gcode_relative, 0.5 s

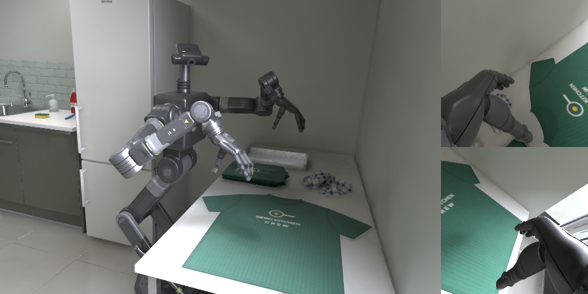R 383 -459 1093, 0 0 -100, 100 0 0, 96, tips 15 -12 123, 21 106 124, 4 106 125, -13 107 122, -28 104 102. L 504 -14 1172, 0 0 -100, -100 0 0, 96, tips 15 12 123, 21 -106 124, 4 -106 125, -13 -107 122, -28 -104 102. Base. Camera 644 -1417 1450, -29 92 -26, 95 31 4

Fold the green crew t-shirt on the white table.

T1 G91 G1 X0.0 Y-0.6 Z-0.3
T2 G91 G1 X0.0 Y-0.7 Z0.0
M100 (base) 0.0 -96.0 0.0
